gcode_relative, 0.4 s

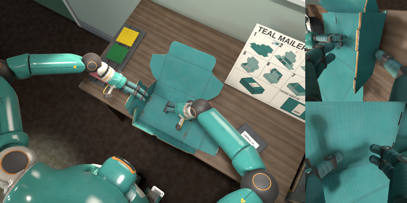R 467 -22 33, -3 42 -91, -11 90 42, 48, tips 0 -33 145, 12 33 146, -12 33 146. L 435 141 113, 5 -70 -71, -4 71 -70, 76, tips 0 45 145, 12 -47 147, -12 -48 146. Base. Camera 228 -149 1042, 22 23 -95, 51 -85 -8

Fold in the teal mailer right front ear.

T1 G91 G1 X-3.5 Y-17.5 Z35.3 A1.0 B3.6 C-9.9 S97.0
T1 M100 (thumb) 0.0 -19.3 -5.1
T1 M100 (index) 0.0 16.4 -0.3
T1 M100 (middle) 0.0 16.9 0.1
T2 G91 G1 X-2.1 Y4.7 Z44.3 A15.1 B1.1 C0.0 S55.6
T2 M100 (thumb) 0.0 -9.3 -0.1
T2 M100 (index) 0.0 10.9 0.0
T2 M100 (middle) 0.0 12.6 0.0
M100 (base) 0.0 0.3 0.0
